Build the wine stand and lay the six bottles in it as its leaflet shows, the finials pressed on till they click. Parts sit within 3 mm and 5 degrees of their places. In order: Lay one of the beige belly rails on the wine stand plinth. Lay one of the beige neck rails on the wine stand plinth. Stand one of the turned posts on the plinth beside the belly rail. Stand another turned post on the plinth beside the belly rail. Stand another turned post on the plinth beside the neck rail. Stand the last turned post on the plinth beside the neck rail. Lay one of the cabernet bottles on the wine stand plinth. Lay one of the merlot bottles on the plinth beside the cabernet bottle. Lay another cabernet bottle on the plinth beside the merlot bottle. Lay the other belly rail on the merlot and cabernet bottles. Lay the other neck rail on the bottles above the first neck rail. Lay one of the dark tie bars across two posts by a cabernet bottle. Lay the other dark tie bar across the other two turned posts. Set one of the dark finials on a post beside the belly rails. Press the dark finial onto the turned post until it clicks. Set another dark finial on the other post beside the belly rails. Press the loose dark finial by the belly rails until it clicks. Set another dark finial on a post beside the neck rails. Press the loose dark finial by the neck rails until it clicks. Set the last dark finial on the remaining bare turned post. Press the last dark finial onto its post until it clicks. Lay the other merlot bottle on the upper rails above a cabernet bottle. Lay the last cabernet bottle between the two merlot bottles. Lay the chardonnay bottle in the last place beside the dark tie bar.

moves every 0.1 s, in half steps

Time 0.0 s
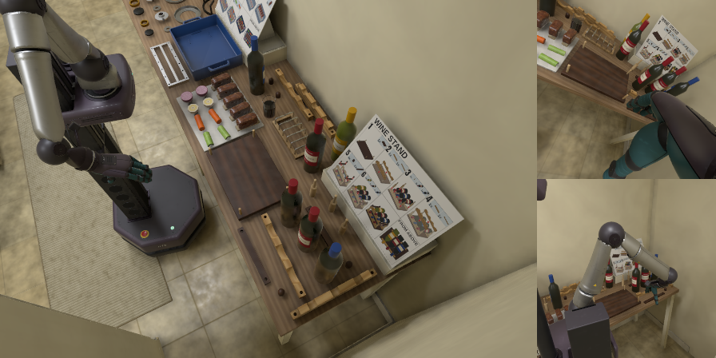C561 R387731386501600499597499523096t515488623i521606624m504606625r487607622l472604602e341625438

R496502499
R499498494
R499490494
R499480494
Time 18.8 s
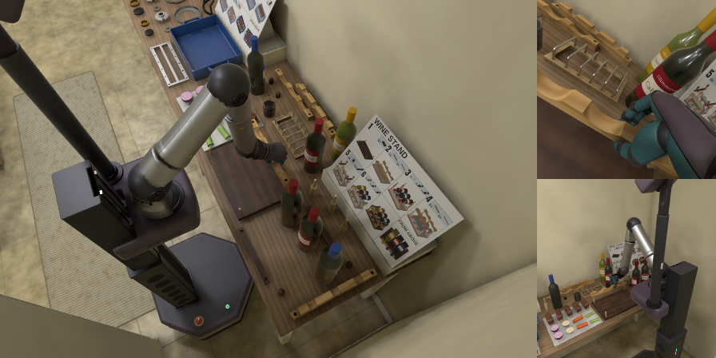C561 R499785433497600507590500544019t516528624i524561626m506561625r490543556l478541551e473647397

hold
hold
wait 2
R499496494
hold
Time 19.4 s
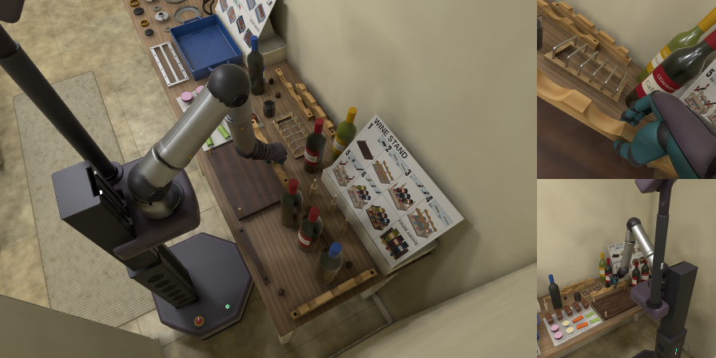C561 R499785433497600507590500544019t516528624i524561626m506561625r490543556l478541551e473647397

hold
R500498497
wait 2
R502506497502498501500m499493498
R504514495502496501500
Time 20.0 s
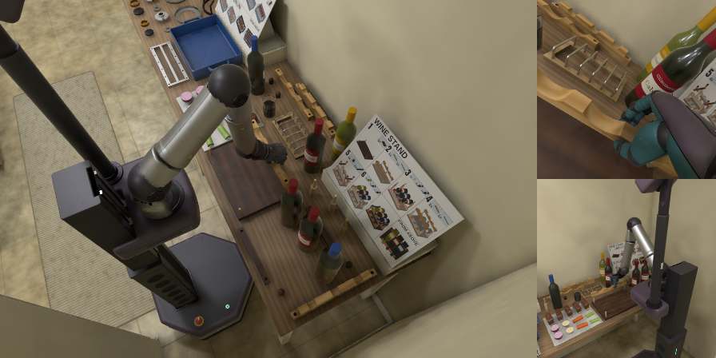C561 R499785433497600507590500544019t516528624i524561626m506561625r490543556l478541551e474647396

R506522495503494502500e532526479
R506524495e534528480
R505520496503496500500e528526486
R502516497503498500500
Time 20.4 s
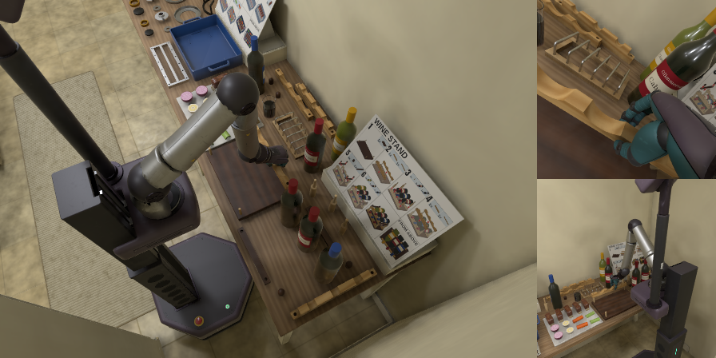C561 R500789432496600508588500547019t516528624i523561626m506561625r490543556l478541551e479652394

R500512497t502521493
R500510497
R500506497
hold
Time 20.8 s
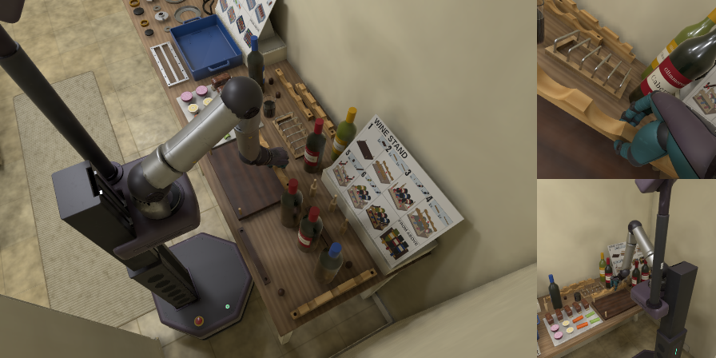C561 R500791432496600508588500547019t516528624i523561626m506561625r490543556l478541551e480654393

hold
hold
R498490499
R498482499
R498474499
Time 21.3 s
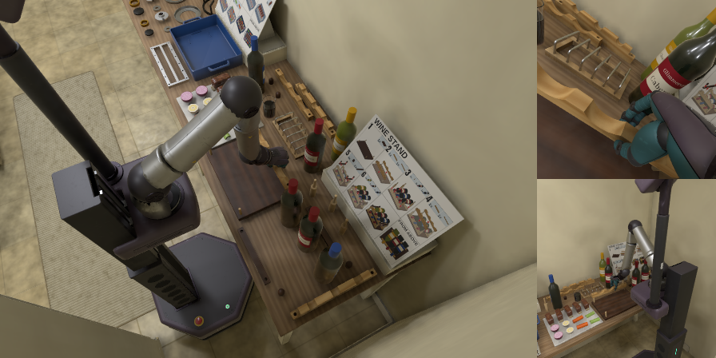C561 R500790432496600508588500547019t516528624i523561626m506561625r490543556l478541551e480653393

R497474498
R500480497
R500488497
hold
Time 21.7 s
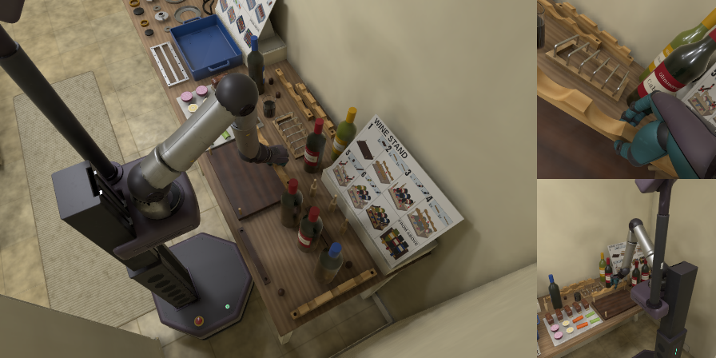C561 R500787432496600508588500547019t515528624i523561626m506561625r490543556l478541551e478650392

hold
hold
R497506498500500497500
R496512499498502496500
R496516499498502496500
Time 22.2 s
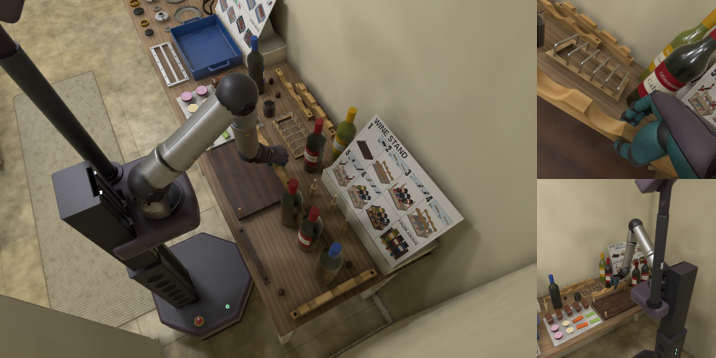C561 R500788432497600508588499547019t515528624i523561626m506561625r490543556l478541551e478651393

R498516499
R498514499
R500512497
hold
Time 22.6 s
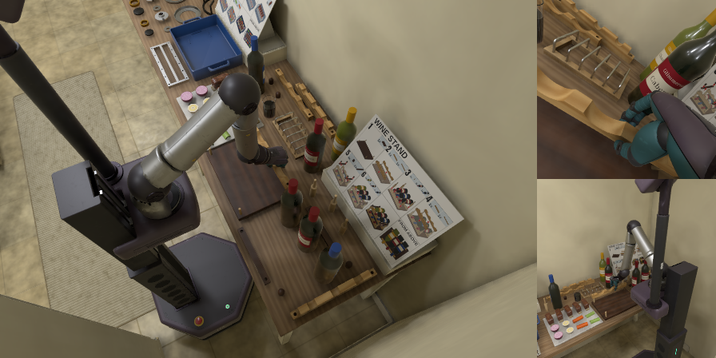C561 R500790432498600507589499546019t515528624i523561626m506561625r490543556l478541551e479653396

Rt501521493
hold
hold
R498510499
R498520499
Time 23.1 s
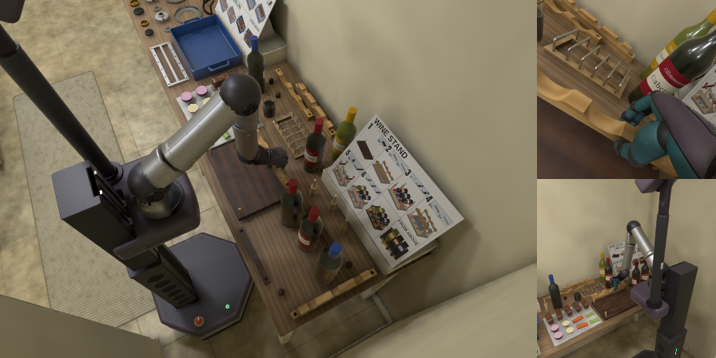C561 R500791432498600507589499546019t515528624i523561626m506561625r490543556l478541551e480654396

R498530499
R500534497
R500536497
R500534497
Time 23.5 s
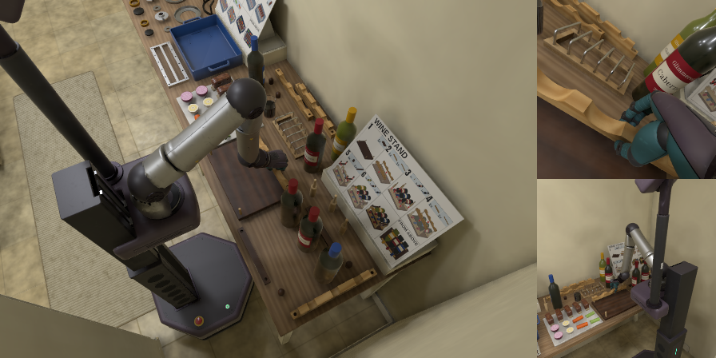C561 R500797432498600507589499547019t515528624i523561626m505561625r490543556l478541551e483660397

R500528497
R500522497
hold
hold
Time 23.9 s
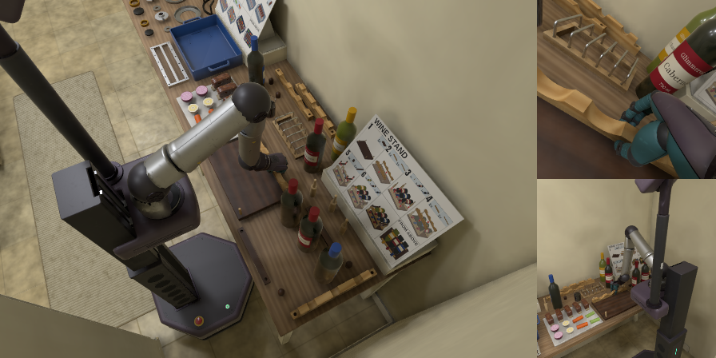C561 R500801432498600507589499546019t515528624i523561626m505561625r490543556l478541551e485664398

hold
R498502499t501516496i499489496m500495498
Rt500505499i500496499m500498499
Rt500499500i500501500m500501500
R497502498500498500500t500497500i499504500m500503500
Rt500496500i499505500m500505500
Rt500492500i500511500m500511501r500498503l500500503
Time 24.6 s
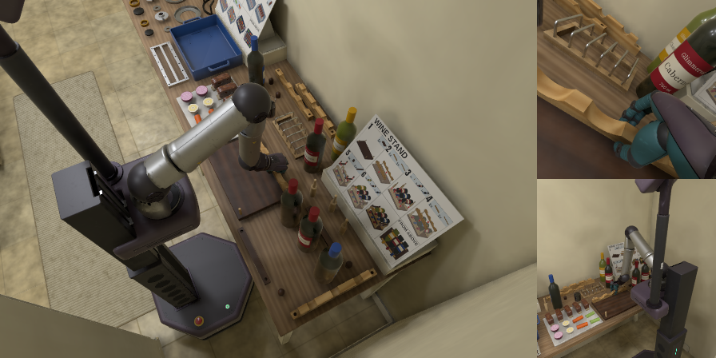C561 R500801432498600507588498547024t515525624i523565626m506564625r490543556l478541551e485664398

Rt500491500i500508500m500509500r500498506l500499503
Rt500492500m501505500r500500505l501498506
Rt500494501r500500503
Rt500496500r500500502l500500503
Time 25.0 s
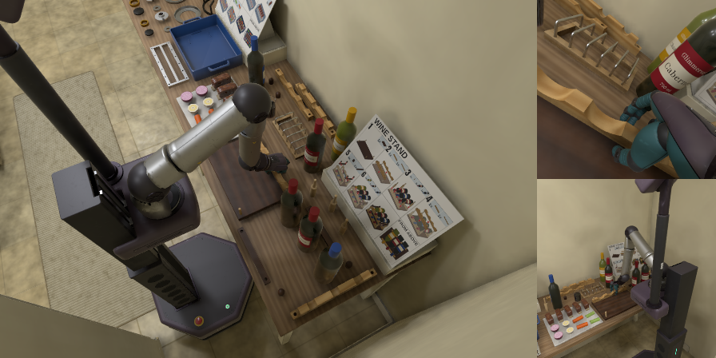C561 R500801432498600507588498547039t515519624i523573626m506573625r490542562l479539557e485664398

Rr500500502l500500502
Rt500497500m500499500r500500502
Ri501499500r500500502
Rt500498501l500500501
Rr500499501
Rt500499501r500499501
hold
R498492499
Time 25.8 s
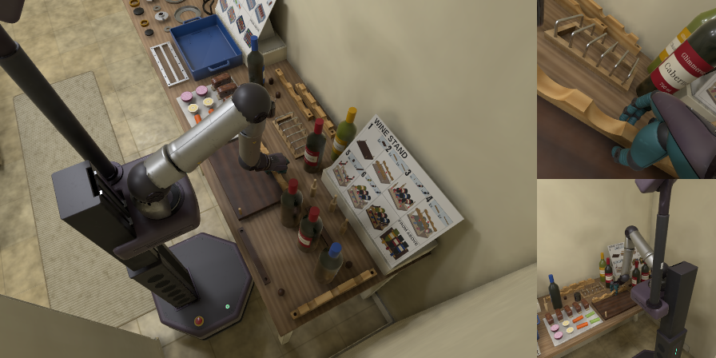C561 R500801432498600507588499547039t515518625i524572626m507572625r490540566l478539560e485664398

R498474499
R498448499t500501500
R498420499t500504500
R500398497
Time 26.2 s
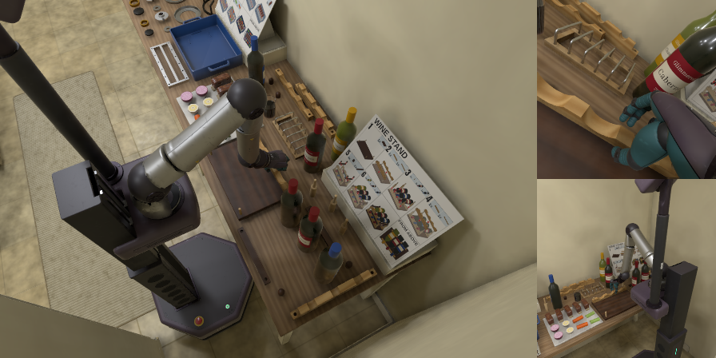C561 R500795432498600507588498547038t515519625i524572626m507572625r490540566l478539560e481657397

R500384497
R497388498
R497408498
R498438499
